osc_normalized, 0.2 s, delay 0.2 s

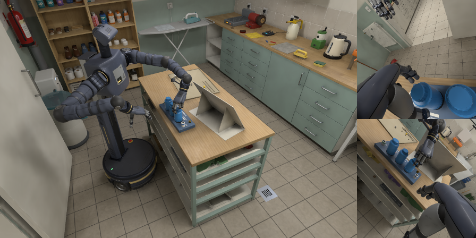R 432 -363 1093, 0 0 -100, 56 83 0, 96, tips 15 -12 123, 21 106 124, 4 106 125, -13 107 122, -28 104 102. L 574 -58 989, -3 1 -100, 23 97 0, 67, tips 15 -5 124, 24 -88 126, 6 -87 126, -10 -40 61, -22 -40 55. Base. Camera 994 -1260 1930, -26 73 -63, 96 29 -5

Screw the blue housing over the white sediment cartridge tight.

[0.000, 0.000, 0.000, 0.000, 0.000, 0.000, -1.00, 0.000, 0.000, 0.000, 0.000, 0.000, 0.000, 0.000, 0.000, 0.000, 0.000, 0.000, 0.000, 0.000, 0.000, 0.000, -0.002, 0.000, -0.012, -0.003, -0.001, 0.437, -0.41, 0.000, -0.008, 0.000, 0.000, 0.000, 0.000, 0.000, 0.000, 0.000, 0.000, 0.002, 0.006, -0.002, 0.002, 0.007, 0.000, 0.000, 0.000]
